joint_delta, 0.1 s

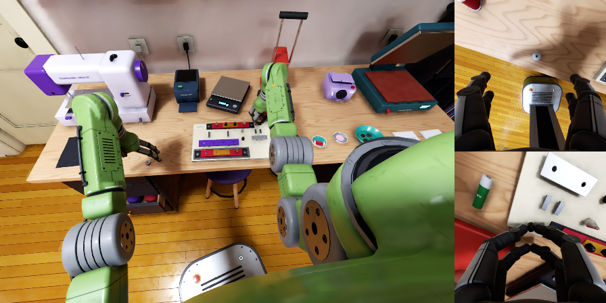R joints 22 16 59 26 146 115 27, 605 -389 33, 14 1 -99, -7 100 0, 9, tips 18 -11 147, 18 14 146, -18 6 144, -18 -7 144. L joints -6 -5 86 30 123 144 -141, 535 146 95, 0 0 -100, 0 -100 0, 126, tips 18 74 147, 18 -74 147, -18 -74 147, -18 74 147. Torso joints 605. Camera 99 -27 678, 51 -20 -84, -37 -93 0

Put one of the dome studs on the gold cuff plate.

R500501499499500500500491t500504498i500494498m500501500r500499500 L500501499500500500500500
